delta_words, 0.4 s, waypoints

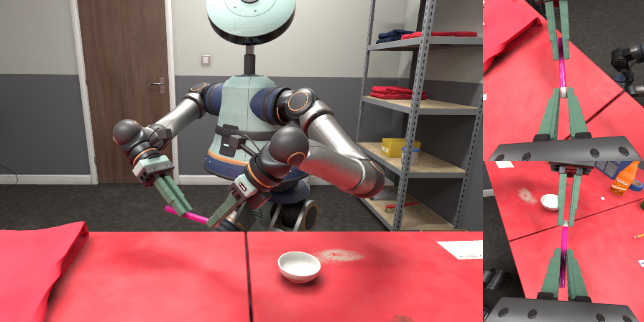R -124 302 666, 62 65 -44, -52 -8 -85, 10. L -50 304 620, -59 76 28, 51 8 86, 13. Camera 405, 0 27 96, 100 -1 0

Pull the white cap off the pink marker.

R right 0 close 10 L right 2 near 1 tipaway 0 close 13
